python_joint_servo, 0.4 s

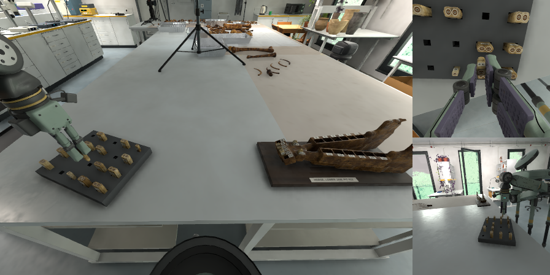R joints -103 109 70 95 64 107 18, 526 356 136, 0 -7 -100, -31 -95 7, 11. Torso joints 618. Base. Head -1 43. Camera 239 -1 452, 73 -1 -68, -1 -100 0
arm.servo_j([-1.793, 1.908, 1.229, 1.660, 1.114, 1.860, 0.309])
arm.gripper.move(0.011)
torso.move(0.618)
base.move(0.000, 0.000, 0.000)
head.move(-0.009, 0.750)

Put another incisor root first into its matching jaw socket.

arm.servo_j([-1.785, 1.941, 1.145, 1.852, 0.914, 1.802, -0.011])
arm.gripper.move(0.007)
